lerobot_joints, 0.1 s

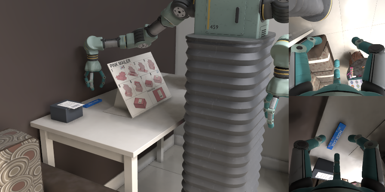R joints 144 130 -125 63 90 -104 -112, 72 -754 862, 0 0 -100, 0 100 0, 66, tips 0 -41 147, 36 21 147, -36 21 146. L joints 44 63 -62 135 104 -115 34, 324 286 960, 0 0 -100, -34 94 0, 88, tips 0 51 147, 45 -26 147, -45 -26 146. Torso joints 492. Base. Camera 1447 483 1373, -80 -52 -30, -54 84 0
{"right_j1.pos": 144.2, "right_j2.pos": 129.5, "right_j3.pos": -124.7, "right_j4.pos": 63.5, "right_j5.pos": 90.0, "right_j6.pos": -103.9, "right_j7.pos": -111.8, "right_grip.pos": 47, "right_thumb_x.pos": 0.0, "right_thumb_y.pos": -41.0, "right_thumb_z.pos": 146.9, "right_index_x.pos": 35.6, "right_index_y.pos": 20.8, "right_index_z.pos": 146.9, "right_middle_x.pos": -35.7, "right_middle_y.pos": 20.8, "right_middle_z.pos": 146.4, "left_j1.pos": 44.2, "left_j2.pos": 62.8, "left_j3.pos": -61.8, "left_j4.pos": 134.6, "left_j5.pos": 104.4, "left_j6.pos": -114.8, "left_j7.pos": 33.8, "left_grip.pos": 62, "left_thumb_x.pos": 0.0, "left_thumb_y.pos": 51.4, "left_thumb_z.pos": 146.9, "left_index_x.pos": 44.7, "left_index_y.pos": -25.9, "left_index_z.pos": 146.9, "left_middle_x.pos": -45.2, "left_middle_y.pos": -26.1, "left_middle_z.pos": 146.3, "t1.pos": 492.2, "forward.pos": 0.0, "left.pos": 0.0, "turn_left.pos": 0.0}

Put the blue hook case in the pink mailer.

{"right_j1.pos": 150.9, "right_j2.pos": 130.9, "right_j3.pos": -130.8, "right_j4.pos": 59.5, "right_j5.pos": 84.5, "right_j6.pos": -98.9, "right_j7.pos": -116.8, "right_grip.pos": 45, "right_thumb_x.pos": 0.0, "right_thumb_y.pos": -40.3, "right_thumb_z.pos": 146.4, "right_index_x.pos": 33.7, "right_index_y.pos": 19.4, "right_index_z.pos": 146.3, "right_middle_x.pos": -33.8, "right_middle_y.pos": 19.6, "right_middle_z.pos": 145.9, "left_j1.pos": 44.1, "left_j2.pos": 62.8, "left_j3.pos": -61.8, "left_j4.pos": 134.6, "left_j5.pos": 104.3, "left_j6.pos": -114.8, "left_j7.pos": 33.7, "left_grip.pos": 61, "left_thumb_x.pos": 0.0, "left_thumb_y.pos": 51.2, "left_thumb_z.pos": 146.9, "left_index_x.pos": 44.9, "left_index_y.pos": -25.8, "left_index_z.pos": 146.9, "left_middle_x.pos": -45.3, "left_middle_y.pos": -26.3, "left_middle_z.pos": 146.3, "t1.pos": 493.0, "forward.pos": 0.1, "left.pos": 0.0, "turn_left.pos": 0.0}
